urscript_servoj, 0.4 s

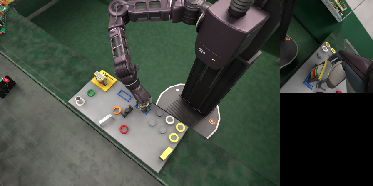R joints 83 50 -102 110 109 -46 -58, 414 -78 828, 8 4 -100, -22 98 2, 39, tips 10 3 104, 13 72 106, 5 37 53, -9 36 47, -18 35 43. Torso joints 602. Base. Camera 675 207 1617, -31 -37 -87, -76 65 0
servoj([1.4439, 0.8742, -1.7870, 1.9123, 1.8954, -0.7979, -1.0166])
rq_move(131)
set_thumb([0.010, 0.003, 0.104])
set_index([0.013, 0.072, 0.106])
set_middle([0.005, 0.037, 0.053])
set_ring([-0.009, 0.036, 0.047])
set_little([-0.018, 0.035, 0.043])
set_torso([0.602])
set_base([0.000, 0.000, 0.0000])

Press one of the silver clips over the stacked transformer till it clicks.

servoj([1.4444, 0.8694, -1.7945, 1.9172, 1.8715, -0.7924, -0.9986])
rq_move(180)
set_thumb([0.014, 0.044, 0.096])
set_index([0.016, 0.034, 0.096])
